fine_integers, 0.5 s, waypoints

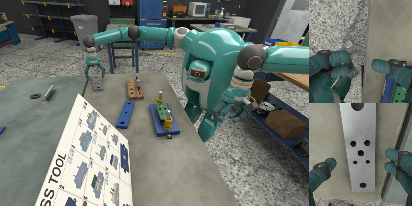R 541 -526 60, -1 -1 -100, 96 -28 -1, 75, tips 0 -46 146, 12 45 147, -12 46 147. L 347 330 176, 0 0 -100, 89 -45 0, 30, tips 0 24 130, 12 -23 131, -12 -23 131. Base. Camera 834 517 553, -51 -65 -57, -80 60 3
54083,-52577,5953,-25142,-18784,227,7496,0,-4648,14556,1152,4537,14684,-1152,4579,14664,34737,33009,17609,26700,16507,-79,2995,0,2387,12973,1151,-2309,13080,-1152,-2326,13110,0,0,0

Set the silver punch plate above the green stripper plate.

54196,-52803,2271,-25067,-18970,144,5588,0,-3270,14451,1152,3390,14627,-1151,3379,14607,34753,32994,17597,26703,16507,-83,3000,0,2435,12966,1151,-2346,13087,-1151,-2388,13097,6,5,-1
